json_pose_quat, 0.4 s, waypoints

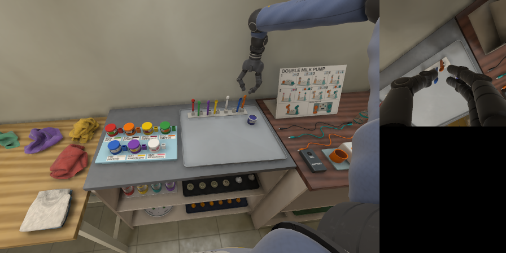R 852 -576 167, -7 0 -100, -72 -69 5, 19, tips 0 -22 176, 15 19 178, -15 19 178. Base. Head -15 46. Camera 136 -29 719, 67 -18 -72, -26 -97 0
{"arm": {"position": [0.852, -0.576, 0.167], "rotation": [0.015, 0.919, -0.393, -0.034], "gripper": 0.019, "thumb": [0.000, -0.022, 0.176], "index": [0.015, 0.019, 0.178], "middle": [-0.015, 0.019, 0.178]}, "base": [0.000, 0.000, 0.000], "head": [-0.265, 0.803]}

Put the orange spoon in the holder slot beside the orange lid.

{"arm": {"position": [0.851, -0.578, 0.161], "rotation": [0.017, 0.918, -0.394, -0.032], "index": [0.015, 0.020, 0.178], "middle": [-0.015, 0.021, 0.178]}}
